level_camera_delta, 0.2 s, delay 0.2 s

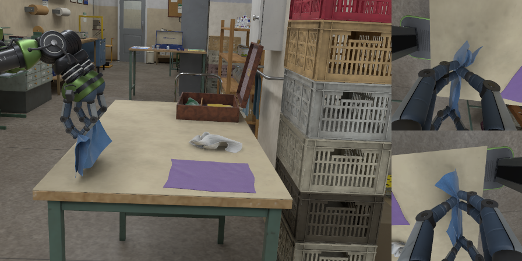R -305 304 1128, -1 100 0, -100 -1 -3, 0, tips 0 -7 146, 12 9 147, -12 9 147. L -311 305 1267, -1 100 0, 100 1 9, 0, tips 0 9 145, 12 -4 146, -12 -4 147. Base. Camera 1286, 1 25 97, 100 -5 0

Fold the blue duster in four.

R521515500t500515493i500487495m500489495 L521515501t500490496i500509495m500510496 B500500500
